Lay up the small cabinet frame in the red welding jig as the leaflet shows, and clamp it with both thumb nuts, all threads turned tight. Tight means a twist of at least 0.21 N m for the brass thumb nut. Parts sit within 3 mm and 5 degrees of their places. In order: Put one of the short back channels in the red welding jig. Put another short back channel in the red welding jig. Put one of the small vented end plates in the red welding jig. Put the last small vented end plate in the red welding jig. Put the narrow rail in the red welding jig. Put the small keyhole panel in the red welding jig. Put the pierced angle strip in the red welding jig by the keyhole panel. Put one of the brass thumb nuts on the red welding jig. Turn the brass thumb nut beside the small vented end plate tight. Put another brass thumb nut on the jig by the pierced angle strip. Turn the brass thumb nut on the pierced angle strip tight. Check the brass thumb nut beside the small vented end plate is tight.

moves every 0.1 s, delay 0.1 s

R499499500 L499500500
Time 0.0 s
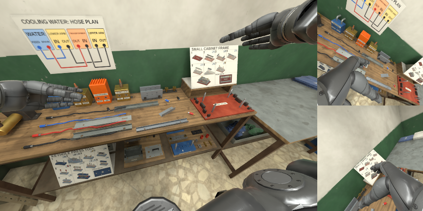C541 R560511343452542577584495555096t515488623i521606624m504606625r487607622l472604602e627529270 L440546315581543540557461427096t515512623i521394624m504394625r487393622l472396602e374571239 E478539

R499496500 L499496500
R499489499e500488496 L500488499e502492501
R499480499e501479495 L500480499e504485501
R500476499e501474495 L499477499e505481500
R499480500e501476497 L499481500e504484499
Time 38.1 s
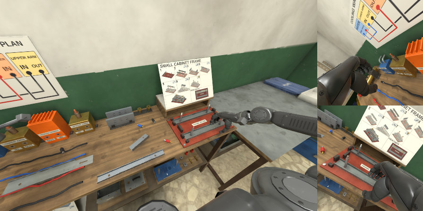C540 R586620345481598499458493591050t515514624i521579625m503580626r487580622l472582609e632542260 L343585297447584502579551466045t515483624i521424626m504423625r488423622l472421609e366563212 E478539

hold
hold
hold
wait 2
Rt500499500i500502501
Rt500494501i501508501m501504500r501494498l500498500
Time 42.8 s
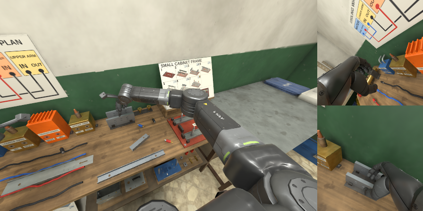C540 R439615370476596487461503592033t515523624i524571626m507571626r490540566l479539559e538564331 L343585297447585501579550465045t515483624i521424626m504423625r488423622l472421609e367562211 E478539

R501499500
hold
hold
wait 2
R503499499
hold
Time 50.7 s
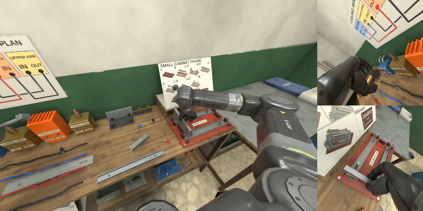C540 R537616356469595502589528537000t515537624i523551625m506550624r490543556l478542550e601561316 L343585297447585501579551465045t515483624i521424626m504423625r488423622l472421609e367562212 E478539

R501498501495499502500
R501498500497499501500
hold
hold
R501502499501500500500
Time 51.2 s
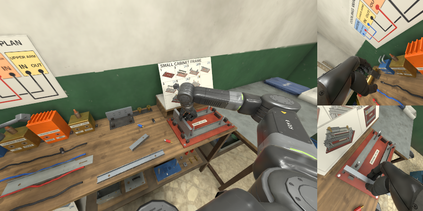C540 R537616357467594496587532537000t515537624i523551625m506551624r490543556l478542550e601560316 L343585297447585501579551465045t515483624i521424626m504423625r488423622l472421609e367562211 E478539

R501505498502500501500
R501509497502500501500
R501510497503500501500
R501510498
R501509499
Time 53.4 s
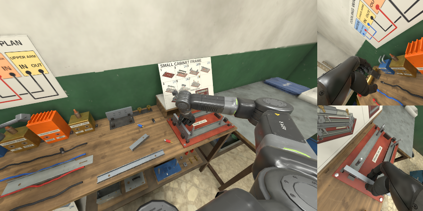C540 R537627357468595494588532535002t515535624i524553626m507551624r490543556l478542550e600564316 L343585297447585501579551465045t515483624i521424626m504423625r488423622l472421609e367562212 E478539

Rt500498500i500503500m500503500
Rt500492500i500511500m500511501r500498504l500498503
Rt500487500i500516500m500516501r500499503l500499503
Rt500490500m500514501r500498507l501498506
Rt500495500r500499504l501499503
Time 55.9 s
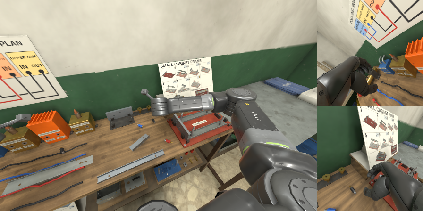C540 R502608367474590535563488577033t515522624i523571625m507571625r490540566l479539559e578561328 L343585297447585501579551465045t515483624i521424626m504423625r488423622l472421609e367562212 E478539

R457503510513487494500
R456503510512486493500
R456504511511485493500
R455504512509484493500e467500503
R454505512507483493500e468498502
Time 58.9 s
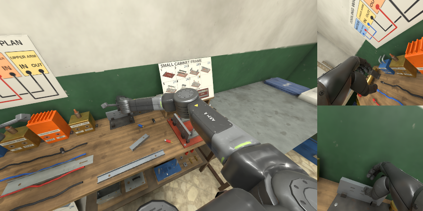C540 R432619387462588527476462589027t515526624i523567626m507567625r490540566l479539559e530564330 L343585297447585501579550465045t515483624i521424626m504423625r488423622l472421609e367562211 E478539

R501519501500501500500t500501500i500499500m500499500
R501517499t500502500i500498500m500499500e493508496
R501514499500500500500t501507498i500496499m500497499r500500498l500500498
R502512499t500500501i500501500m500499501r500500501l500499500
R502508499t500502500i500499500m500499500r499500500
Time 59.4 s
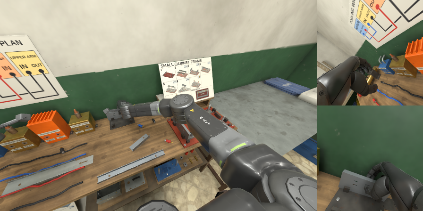C540 R432629388462588527476462589019t516531623i523564625m507566624r490540565l479539558e527569328 L343585297447585501579550465045t515483624i521424626m504423625r488423622l472421609e367562211 E478539

Rt500506499i500497500m500497500r500501498l500500499
Rt500498500i500501500m500501500r500500501l500500501
Rm500501501r500500501l500500501
hold
hold
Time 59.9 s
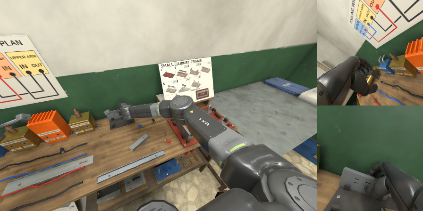C540 R432630388462588527476462589022t515529624i524566625m507566625r490540566l479539560e527571328 L343585297447585501579550465045t515483624i521424626m504423625r488423622l472421609e367562211 E478539

R502499500497499499500t500504501i500496501m500495500
R502498500494498497500
R502497501490497496500t500505500i500495500m500494500
R501497500487496495500t500506500i500493500m500494500
R501498501485496494500t500505500i500493500m500494500
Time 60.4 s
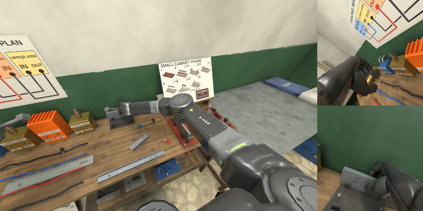C540 R432630388465592517472473592013t515532625i524561626m507560626r490540566l478539560e526569328 L343585297447585501579550465045t515483624i521424626m504423625r488423622l472421609e367562211 E478539

R500497500485496494500t500505500i500493500m500494500
R500497500487496495500t500501499i500498499m500494499
R501497499490496496500t500505498i499496498m500499499
R502498499493497498500t501511496i499495498m499498498r500500498l501501498
R502498499495498499500t501516495i499493498m499496497r500500497
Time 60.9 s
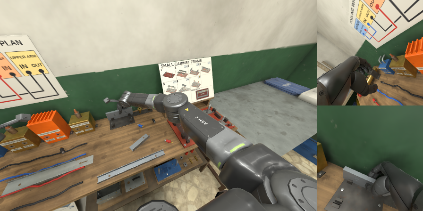C540 R432630387473596494464496593002t515537624i523554625m507553625r490540566l478539560e520566326 L343585297447585501579550465045t515483624i521424626m504423625r488423622l472421609e367562211 E478539

Rt501516495i499493498r500500497l501500497
Rt501514495m500496498r500500497l500500497
R501498500i498493497m500495498r500500497
R501497500r500500497l500500498
R501490500r500500497l501501498
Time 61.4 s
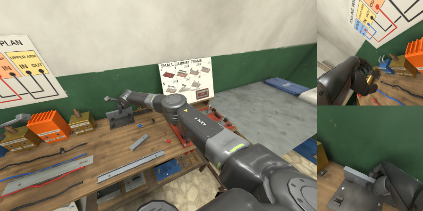C540 R432630387474596490463499593000t515539624i523553625m506551624r490540561l479540555e518567325 L343585297447585501579550465045t515483624i521424626m504423625r488423622l472421609e367562211 E478539

R501482500
R502473499t502514495r500501497l500501498
R504471497500498500500e507481506
R506471492500493500500
R510474485499488499500i499496499r500501499l500501499
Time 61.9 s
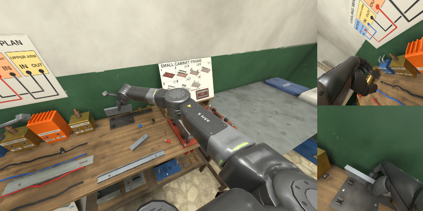C540 R433620387474596490461499592000t515539624i523552624m506552624r490541557l478541552e521562327 L343585297447585501579550466045t515483624i521424626m504423625r488423622l472421609e367562211 E478539

R515477479498484499500
R519476478498481499500
R522477476498479499500t501514495m499495497r499501499l500500499
R523477476498478499500
R524479477498479499500
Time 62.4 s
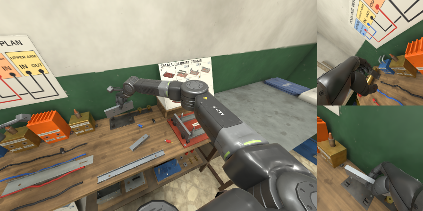C540 R441609376480596481436502576000t515539624i523552625m506551624r490542556l478542551e536556332 L343585297447585501579550465045t515483624i521424626m504423625r488423622l472421609e367562211 E478539

R525480478497479498500
R526481479497479498500
R526481479498479498500e521495501
R527482479498479498500e518495501
R527482479498479498500e517496500
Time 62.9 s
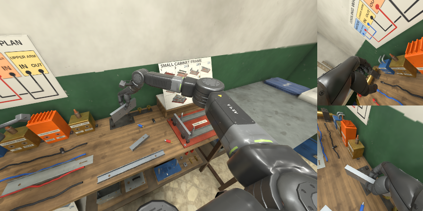C540 R453600365492596474413506549000t515539624i523552625m506552624r490542556l478542551e549554333 L343585297447585501579550465045t515483624i521424626m504423625r488423622l472421609e367562211 E478539

R528482480498479498500
R529484480499479498500
R530484481499479498500
R531485482499479498500
R532486483499479498500
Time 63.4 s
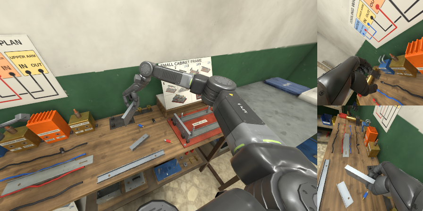C540 R468592355505596472402510515000t515539624i523552625m506552624r490542556l478542551e557552333 L343585297447585501579550465045t515483624i521424626m504423625r488423622l472421609e367562211 E478539

R533488483499479498500
R534491486499479497500e512496498
R534495490499480497500e511497498
R527504500500480498500e501501500
R518513509500482498500
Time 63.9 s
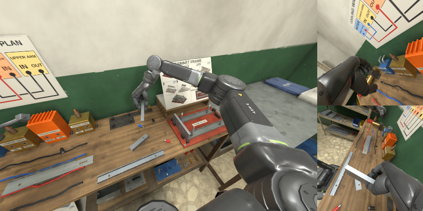C540 R484588349519595476403514480000t515539624i523552625m506552624r490542556l478542551e564551332 L343585297447585502579551465045t515483624i521424626m504423625r488423622l472421609e367562211 E478539

R507514512500486498500
R501511509500491498500
R499504504500495499500
Rt500513495m500494497r500501500
hold
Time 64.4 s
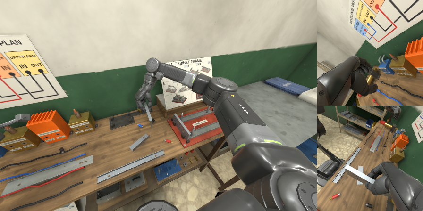C540 R487594353525595480409516462000t515539624i523552625m506552624r490542556l478542551e559553333 L343585297447585501579550465045t515483624i521424626m504423625r488423622l472421609e367562211 E478539

R502499500
hold
R501499500
hold
hold
R501498499
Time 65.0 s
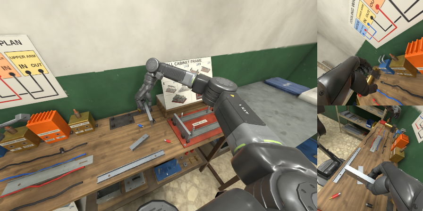C540 R487594354525595480409516462000t515539624i523552625m506552624r490543556l478542551e559553333 L343585297447585501579550465045t515483624i521424626m504423625r488423622l472421609e367562211 E478539

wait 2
Ri500497499m499494496 B500498500
B499492500
B497483500
B496473500
B494464500
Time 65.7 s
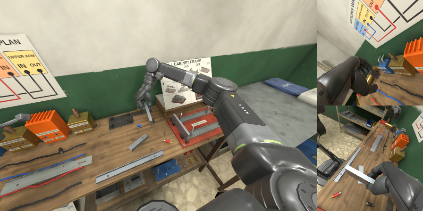C540 R487594354525595480409516462000t515539624i524553625m506551623r490543556l478542551e561553333 L344585297447585501579550466045t515483624i521424626m504423625r488423622l472421609e369562212 E478539

B493457500
B492450499
B492444499
B491439500
B490435500
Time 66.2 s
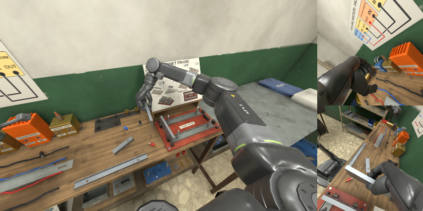C540 R487594354525595480409516462000t515539624i524553625m506551623r490543556l478542551e560553333 L344585297447585502579550465045t515483624i521424626m504423625r488423622l472421609e367562212 E478539

B489433500
B489431499
B489431499
B490431499
B490434500
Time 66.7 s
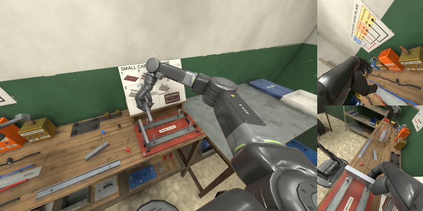C540 R487594354525595480409516462000t515539624i524553625m506551623r490543556l478542551e559553333 L343585297447585502579550465045t515483624i521424626m504423625r488423622l472421609e367562211 E478539

B491438500
B491445500
B492451500
B493458500
B495464499
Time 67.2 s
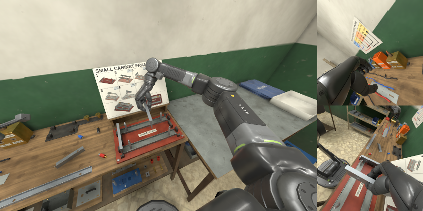C540 R486594354525595480409516462000t515539624i524553625m506551623r490543556l478542551e558553332 L343584297446584501579551465045t515483624i521424626m504423625r488423622l472421609e366562211 E478539

B496473499
B497483500
B499492500
hold
hold
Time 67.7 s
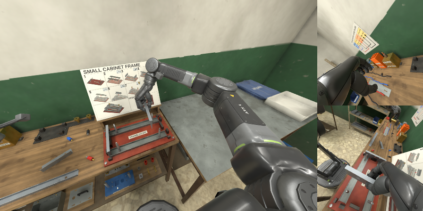C540 R486594353525595480409516462000t515539624i524553625m506551623r490543556l478542551e557553332 L342584297446584501579551465045t515483624i521424626m504423625r488423622l472421609e365562211 E478539

hold
hold
hold
hold
hold
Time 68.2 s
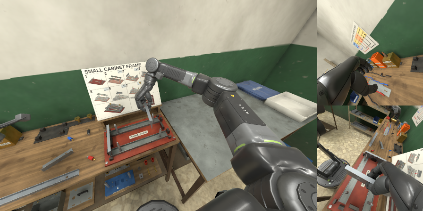C540 R487594354525595480409516462000t515539624i524553625m506551623r490543556l478542551e559553333 L343585297447585501579550465045t515483624i521424626m504423625r488423622l472421609e367562211 E478539

hold
R507496502
R516496506
R528502511
R537512515
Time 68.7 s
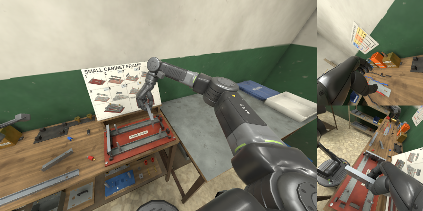C540 R489593355525595480409516462000t515539624i524553625m506551623r490543556l478542551e561553333 L343585297447585501579550465045t515483624i521424626m504423625r488423622l472421609e367562211 E478539

R540524517
R537532516
R529539512500499500500e513515496
R521540508e508515497
R511532504e504511497
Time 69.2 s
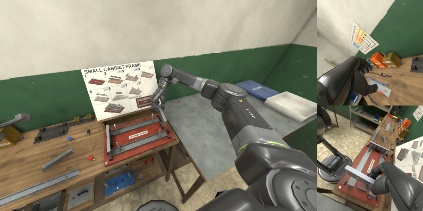C540 R506606362525595480409516462000t515539624i524553625m506551623r490543556l478542551e569559331 L343585297447585501579550465045t515483624i521424626m504423625r488423622l472421609e367562211 E478539

R505521501
R502509500
R501502499
R501498499501500501500
hold
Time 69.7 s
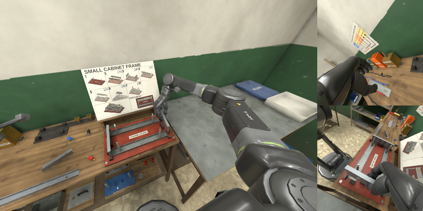C540 R509617364525595480409516461000t515539624i524553625m506551623r490543556l478542551e570563330 L343585297447585501579550465045t515483624i521424626m504423625r488423622l472421609e367562211 E478539

hold
hold
R499499499499498498500
R499499499498496497500
R498500499498495496500
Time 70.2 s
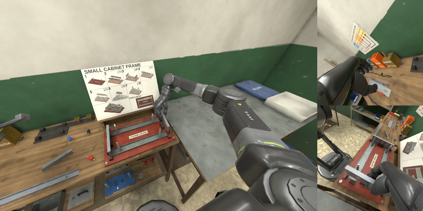C540 R509617364525595480409516461000t515539624i524553625m506551623r490543556l478542551e570563330 L343585297447585501579551465045t515483624i521424626m504423625r488423622l472421609e367562211 E478539

R499502499499495496500
R500508498502497498500
R501513498504499501500
R503515498504500502500
R502511498
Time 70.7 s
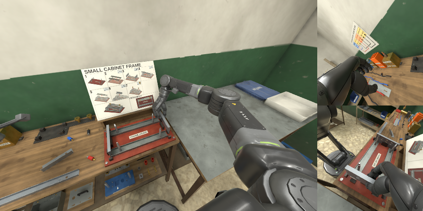C540 R509620363530594483413520455000t515539624i524553625m506551623r490543556l478542551e567564331 L343585297447585501579550465045t515483624i521424626m504423625r488423622l472421609e367562211 E478539

R502507497
R501503497500500500500
R501503498498500499500t501513495i499496498m500494497
R500504500497500499500
R500506502496500499500
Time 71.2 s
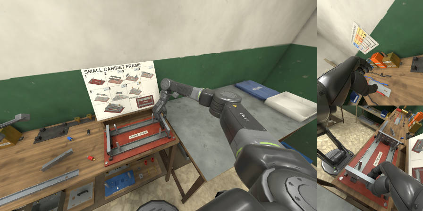C540 R509624363530594484413520456000t515539624i524553625m506551623r490543556l478542551e568566331 L343585297447585501579550465045t515483624i521424626m504423625r488423622l472421609e367562211 E478539

R500507502497500499500
R500506501498500499500
R500504500
R500501500
R501500500
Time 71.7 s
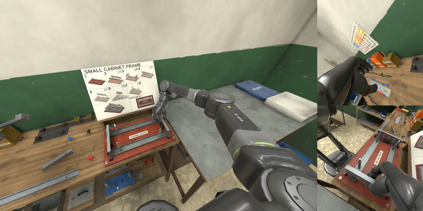C540 R509628363531593479413519455000t515539624i524553625m506551623r490543556l478542551e563568331 L343585297447585501579550465045t515483624i521424626m504423625r488423622l472421609e367562211 E478539

hold
hold
E508501
E529503
E561507
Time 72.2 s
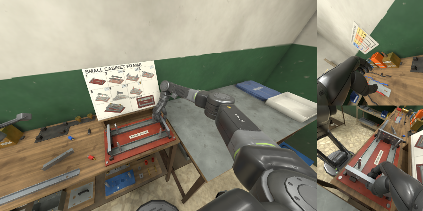C540 R511628364531593479412519456000t515539624i524553625m506552623r490543556l478542551e565568330 L344585299447585502579550464045t515483624i521424626m504423625r488423622l472421609e367562213 E479539

E596511
E623515
E639516
E639516
E624514
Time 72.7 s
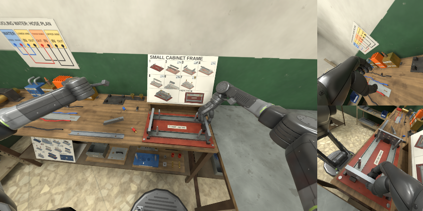C544 R581627339515593466402519509000t515539624i524553625m506552623r490543556l478542551e610567282 L406583372456585530548550428045t515483624i521424626m504423625r488423622l472421609e380561286 E510543

E597512
E561507
hold
hold
hold
